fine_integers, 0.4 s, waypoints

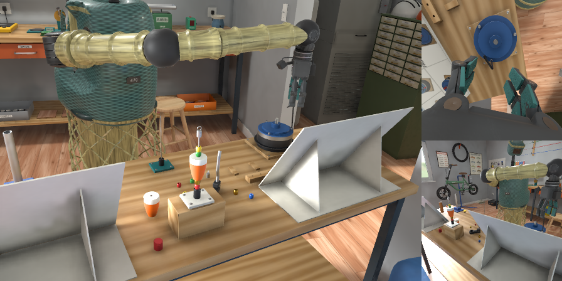R 702 399 197, 0 1 -100, -71 70 0, 67. Camera 1502 -578 613, -72 54 -44, 58 81 5
70168,39870,19748,-12128,28919,56,6698

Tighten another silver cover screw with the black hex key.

70107,39874,18264,-15254,27385,3,2846
